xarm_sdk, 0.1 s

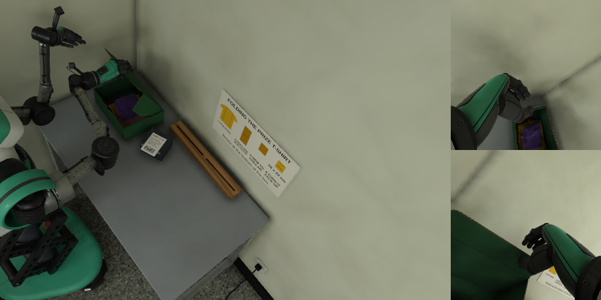R 622 124 362, 76 -9 -65, 64 -7 76, 29, tips 16 26 124, 21 70 125, 4 71 125, -12 71 122, -28 73 109. L 544 311 433, 75 -22 -62, -6 -96 27, 20, tips 15 -29 124, 21 -64 125, 4 -65 125, -12 -65 121, -28 -68 110. Base. Camera -18 -817 1534, 50 27 -82, 70 -69 19
right.set_servo_cartesian([622.4, 124.0, 361.6, 130.2, 0.3, 83.1])
right.set_gripper_position(260)
right.move_thumb(15.5, 25.9, 123.6)
right.move_index(20.9, 69.7, 124.7)
right.move_middle(4.1, 70.7, 124.7)
right.move_ring(-12.4, 71.3, 121.7)
right.move_little(-27.6, 73.2, 109.1)
left.set_servo_cartesian([543.9, 310.6, 432.6, 156.6, -47.2, 14.2])
left.set_gripper_position(180)
left.move_thumb(15.1, -29.2, 124.1)
left.move_index(20.8, -64.4, 124.8)
left.move_middle(4.3, -64.7, 125.0)
left.move_ring(-12.5, -65.4, 121.3)
left.move_little(-27.7, -67.6, 109.5)
base.move(0.0, 0.0, 0.0)

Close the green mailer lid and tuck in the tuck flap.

right.set_servo_cartesian([627.7, 123.1, 346.3, 129.9, 0.2, 83.2])
right.set_gripper_position(257)
right.move_thumb(15.5, 24.9, 124.6)
right.move_index(20.9, 70.7, 125.7)
right.move_middle(4.1, 71.1, 125.2)
right.move_ring(-12.4, 69.8, 121.7)
right.move_little(-27.6, 72.7, 109.1)
left.set_servo_cartesian([543.8, 310.5, 432.8, 156.6, -47.2, 14.2])
left.set_gripper_position(179)
left.move_thumb(15.3, -29.3, 124.9)
left.move_index(20.7, -64.3, 124.7)
left.move_ring(-12.5, -65.9, 121.3)
left.move_little(-27.6, -68.0, 109.5)
